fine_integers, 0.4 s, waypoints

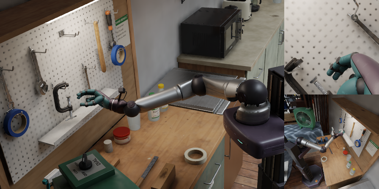R 696 -407 400, 100 6 4, 5 -96 26, 43, tips 15 18 124, 24 76 125, 6 76 125, -10 40 66, -21 39 60. Camera 785 1158 1213, -21 -86 -47, -96 28 -9
69576,-40660,40012,20589,3394,21504,4339,1489,1770,12423,2379,7616,12547,605,7602,12549,-990,4034,6568,-2118,3895,5973

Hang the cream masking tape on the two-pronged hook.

67657,-39544,39908,20577,3441,21519,4338,1501,1746,12424,2382,7609,12549,594,7555,12519,-996,4039,6527,-2089,3893,5975
